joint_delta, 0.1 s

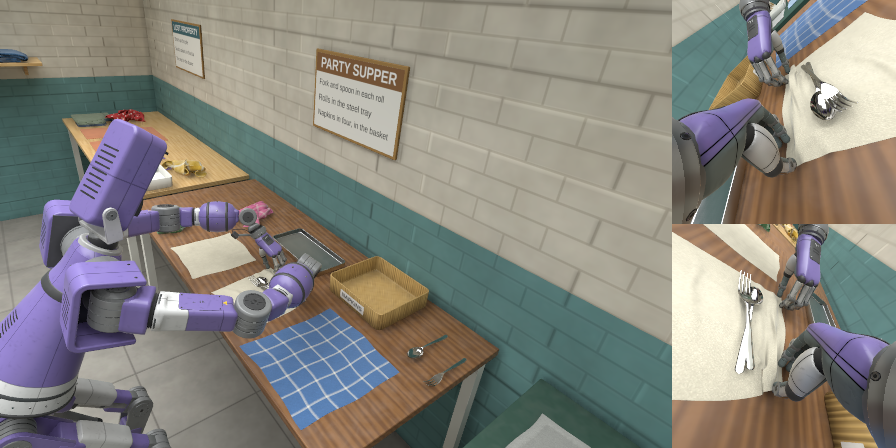R joints 106 26 -76 58 97 -55 -50, 673 -81 17, 13 -2 -99, 34 94 3, 26, tips 15 26 124, 21 67 126, 4 68 125, -13 68 122. L joints 105 30 -74 58 99 -57 -55, 672 123 16, 13 1 -99, -34 94 -3, 26, tips 15 -26 124, 21 -67 125, 4 -67 125, -12 -68 122. Torso joints 340. Base. Camera -7 -1060 937, 57 68 -46, 79 -61 7

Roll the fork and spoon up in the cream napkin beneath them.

R498498503494506497495501t500499500m500500500r500500500 L496500505497506501494501t500500500i500500500m500500501r500500500 B500500500
